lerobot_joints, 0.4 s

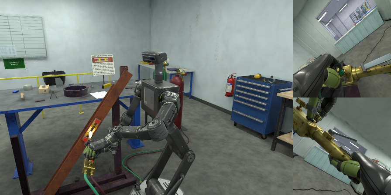R joints 28 4 -61 64 -78 -49 113, 600 26 834, 81 10 -57, 58 -1 82, 0, tips 76 59 99, 20 34 82, 6 28 75, -8 25 73, -19 26 74. L joints 77 47 -104 110 6 -66 97, 571 192 931, 41 6 -91, -91 -5 -41, 6, tips 16 -31 124, 17 -59 125, 6 -44 69, -10 -40 61, -21 -39 56. Torso joints 466. Base. Camera 700 1199 1606, -42 -86 -29, -90 43 1
{"right_j1.pos": 27.7, "right_j2.pos": 3.6, "right_j3.pos": -61.3, "right_j4.pos": 64.0, "right_j5.pos": -78.3, "right_j6.pos": -49.3, "right_j7.pos": 113.5, "right_grip.pos": 0, "right_thumb_x.pos": 76.2, "right_thumb_y.pos": 59.1, "right_thumb_z.pos": 99.2, "right_index_x.pos": 20.0, "right_index_y.pos": 33.7, "right_index_z.pos": 82.5, "right_middle_x.pos": 5.7, "right_middle_y.pos": 27.9, "right_middle_z.pos": 74.6, "right_ring_x.pos": -8.0, "right_ring_y.pos": 24.6, "right_ring_z.pos": 72.8, "right_little_x.pos": -18.8, "right_little_y.pos": 25.5, "right_little_z.pos": 73.7, "left_j1.pos": 77.2, "left_j2.pos": 46.6, "left_j3.pos": -104.3, "left_j4.pos": 109.8, "left_j5.pos": 6.3, "left_j6.pos": -65.7, "left_j7.pos": 96.9, "left_grip.pos": 6, "left_thumb_x.pos": 16.4, "left_thumb_y.pos": -30.8, "left_thumb_z.pos": 123.7, "left_index_x.pos": 17.4, "left_index_y.pos": -59.2, "left_index_z.pos": 124.9, "left_middle_x.pos": 6.0, "left_middle_y.pos": -43.6, "left_middle_z.pos": 69.3, "left_ring_x.pos": -9.9, "left_ring_y.pos": -40.1, "left_ring_z.pos": 61.4, "left_little_x.pos": -20.6, "left_little_y.pos": -39.1, "left_little_z.pos": 55.5, "t1.pos": 466.3, "forward.pos": 0.0, "left.pos": 0.0, "turn_left.pos": 0.0}

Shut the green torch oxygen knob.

{"right_j1.pos": 27.3, "right_j2.pos": 3.5, "right_j3.pos": -60.4, "right_j4.pos": 65.1, "right_j5.pos": -76.5, "right_j6.pos": -49.0, "right_j7.pos": 112.6, "right_grip.pos": 0, "right_thumb_x.pos": 68.2, "right_thumb_y.pos": 79.2, "right_thumb_z.pos": 89.2, "right_index_x.pos": 19.6, "right_index_y.pos": 31.2, "right_index_z.pos": 79.7, "right_middle_x.pos": 5.6, "right_middle_y.pos": 28.9, "right_middle_z.pos": 70.5, "right_ring_x.pos": -8.2, "right_ring_y.pos": 24.8, "right_ring_z.pos": 70.3, "right_little_x.pos": -16.4, "right_little_y.pos": 25.2, "right_little_z.pos": 68.5, "left_j1.pos": 90.0, "left_j2.pos": 51.9, "left_j3.pos": -117.7, "left_j4.pos": 105.8, "left_j5.pos": 10.5, "left_j6.pos": -30.1, "left_j7.pos": 68.7, "left_grip.pos": 0, "left_thumb_x.pos": 17.1, "left_thumb_y.pos": -49.0, "left_thumb_z.pos": 117.8, "left_index_x.pos": 19.2, "left_index_y.pos": -41.5, "left_index_z.pos": 117.9, "left_middle_x.pos": 6.0, "left_middle_y.pos": -43.6, "left_middle_z.pos": 64.7, "left_ring_x.pos": -9.9, "left_ring_y.pos": -41.0, "left_ring_z.pos": 56.9, "left_little_x.pos": -21.0, "left_little_y.pos": -40.2, "left_little_z.pos": 52.4, "t1.pos": 468.4, "forward.pos": 0.0, "left.pos": 0.0, "turn_left.pos": 0.0}
